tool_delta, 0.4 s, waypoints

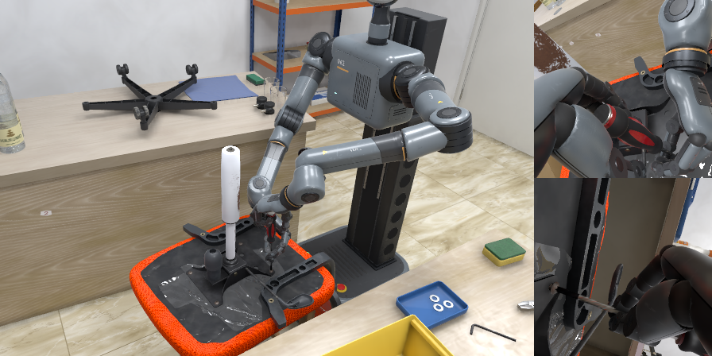R 36 888 963, -31 51 -80, 93 0 -37, 0, tips 17 42 124, 24 52 125, 6 45 124, -13 54 120. L 38 761 947, 2 100 8, 88 2 -47, 45, tips 17 -16 123, 26 -77 124, 6 -77 125, -13 -40 67. Camera 1584, 2 54 84, 100 -3 0

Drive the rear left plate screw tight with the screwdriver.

R500499499500500500500t501516494i499491496m500498499r500500500 L501498499501501444499t500500500i499501500m500500500r500500500
